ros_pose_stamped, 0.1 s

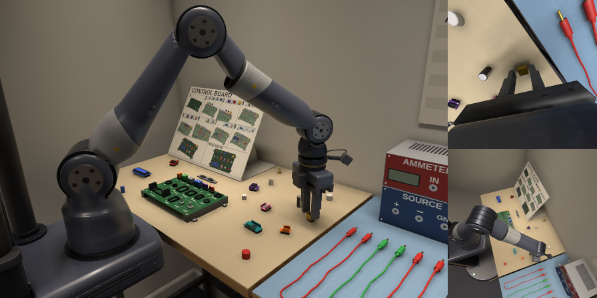R 489 -271 879, 0 0 -100, -40 -92 0, 31. Base. Camera -193 -690 1315, 65 69 -32, 72 -69 -4
pose: {position: {x: 0.4892, y: -0.2712, z: 0.8786}, orientation: {x: 0.979, y: -0.203, z: 0.001, w: 0.000}}
gripper: {position: 0.0308}
base: {forward: 0.0000, left: 0.0000, turn_left: 0.000}

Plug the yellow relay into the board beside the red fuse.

pose: {position: {x: 0.4891, y: -0.2704, z: 0.8719}, orientation: {x: 0.979, y: -0.203, z: 0.001, w: 0.000}}
base: {forward: -0.0002, left: -0.0001, turn_left: 0.000}
